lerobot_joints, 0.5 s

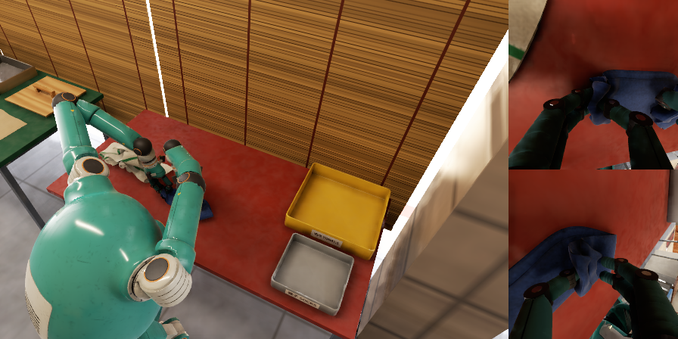R joints 124 -15 -100 40 -72 109 -7, 379 130 44, -6 -60 -80, -8 -80 60, 23, tips 0 -22 145, 12 19 147, -12 17 146. L joints 86 106 -86 144 -99 49 -1, 327 275 25, 11 -22 -97, 47 -85 25, 0, tips 0 12 145, 12 -3 146, -12 -3 147. Torso joints 415. Base. Camera -48 -652 1135, 49 50 -72, 75 -66 4
{"right_j1.pos": 123.7, "right_j2.pos": -15.3, "right_j3.pos": -99.5, "right_j4.pos": 40.0, "right_j5.pos": -71.9, "right_j6.pos": 108.7, "right_j7.pos": -7.4, "right_grip.pos": 18, "right_thumb_x.pos": 0.0, "right_thumb_y.pos": -21.8, "right_thumb_z.pos": 145.1, "right_index_x.pos": 11.5, "right_index_y.pos": 19.1, "right_index_z.pos": 146.6, "right_middle_x.pos": -11.5, "right_middle_y.pos": 16.5, "right_middle_z.pos": 146.4, "left_j1.pos": 86.3, "left_j2.pos": 105.7, "left_j3.pos": -86.1, "left_j4.pos": 143.5, "left_j5.pos": -99.0, "left_j6.pos": 49.4, "left_j7.pos": -0.7, "left_grip.pos": 0, "left_thumb_x.pos": 0.0, "left_thumb_y.pos": 12.1, "left_thumb_z.pos": 145.4, "left_index_x.pos": 11.5, "left_index_y.pos": -2.6, "left_index_z.pos": 145.6, "left_middle_x.pos": -11.5, "left_middle_y.pos": -2.7, "left_middle_z.pos": 147.2, "t1.pos": 415.2, "forward.pos": 0.0, "left.pos": 0.0, "turn_left.pos": 0.0}

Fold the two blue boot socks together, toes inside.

{"right_j1.pos": 124.0, "right_j2.pos": -14.0, "right_j3.pos": -99.0, "right_j4.pos": 42.0, "right_j5.pos": -71.7, "right_j6.pos": 107.8, "right_j7.pos": -6.5, "right_grip.pos": 29, "right_thumb_x.pos": 0.0, "right_thumb_y.pos": -26.8, "right_thumb_z.pos": 145.1, "right_index_x.pos": 11.5, "right_index_y.pos": 26.9, "right_index_z.pos": 146.9, "right_middle_x.pos": -11.5, "right_middle_y.pos": 26.3, "right_middle_z.pos": 146.5, "left_j1.pos": 86.3, "left_j2.pos": 105.7, "left_j3.pos": -86.1, "left_j4.pos": 143.5, "left_j5.pos": -99.0, "left_j6.pos": 49.4, "left_j7.pos": -0.7, "left_grip.pos": 0, "left_thumb_x.pos": 0.0, "left_thumb_y.pos": -10.3, "left_thumb_z.pos": 133.1, "left_index_x.pos": 11.5, "left_index_y.pos": 12.6, "left_index_z.pos": 137.0, "left_middle_x.pos": -11.5, "left_middle_y.pos": 16.2, "left_middle_z.pos": 136.7, "t1.pos": 415.2, "forward.pos": 0.0, "left.pos": 0.1, "turn_left.pos": 0.0}
